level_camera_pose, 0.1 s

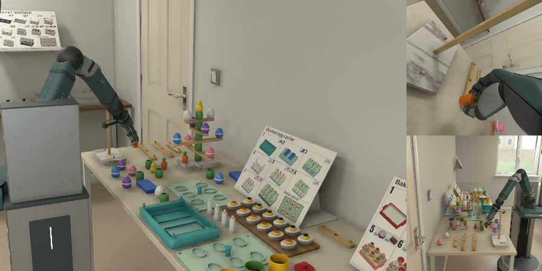R -318 634 2124, 42 91 2, -4 0 100, 24, tips 16 26 124, 21 66 125, 4 65 125. Base. Camera 745, 1 27 96, 100 -3 0
R421659781542591502496500600024t500500500i500500500m500500500 B500500500

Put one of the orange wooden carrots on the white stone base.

R421658781542591502496500600010t502514496i499491497m500496498 B521500501
